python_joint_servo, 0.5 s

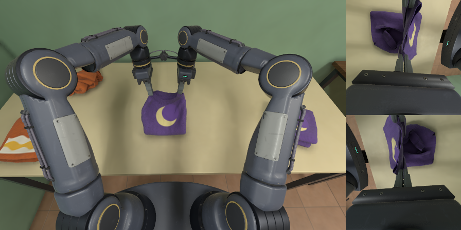R joints -4 50 34 64 -29 90 -51, 515 -31 196, -21 14 -97, 98 0 -21, 2. L joints -9 42 11 69 -15 86 -66, 515 96 196, -21 -14 -97, -98 0 21, 3. Torso joints 477. Base. Head 0 54. Camera 46 0 680, 58 0 -81, 0 -100 0
right.servo_j([-0.073, 0.870, 0.596, 1.125, -0.507, 1.563, -0.884])
right.gripper.move(0.002)
left.servo_j([-0.156, 0.724, 0.188, 1.197, -0.254, 1.499, -1.155])
left.gripper.move(0.003)
torso.move(0.477)
base.move(0.000, 0.000, 0.000)
head.move(-0.002, 0.948)

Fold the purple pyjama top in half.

right.servo_j([-0.101, 1.078, 0.549, 0.837, -0.532, 1.662, -0.986])
right.gripper.move(0.000)
left.servo_j([-0.133, 0.953, 0.170, 0.917, -0.260, 1.604, -1.215])
left.gripper.move(0.000)
